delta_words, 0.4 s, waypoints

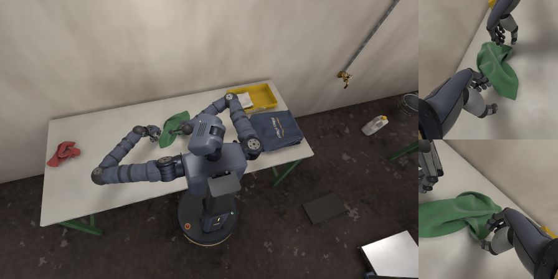R -123 1301 813, -1 100 4, -27 -4 96, 28, tips 15 25 124, 21 68 125, 4 69 125, -13 69 122, -28 71 109. L -301 1281 744, -2 100 -4, -44 -5 -90, 45, tips 15 -16 124, 21 -76 125, 4 -77 125, -13 -77 122, -28 -80 109. Base. Camera 2170, 4 87 50, 100 -5 0

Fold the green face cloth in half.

R left 7 down 5 near 4 tipaway 0t500501500i500500500m500501500r500500500l500500500 L near 1 cw 1 open 1t500501500i500499500m500499500r500499500l500499500 B500500500
